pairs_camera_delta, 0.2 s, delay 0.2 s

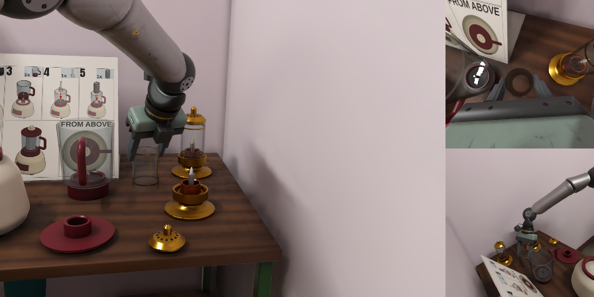R -167 8 901, -35 66 66, 82 -12 56, 57. Camera 1106, 5 -96 -29

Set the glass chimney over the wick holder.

position x=+5 y=-23 z=-9 rotation rx=-0.2 ry=+3.8 rz=+1.1 grip=-10
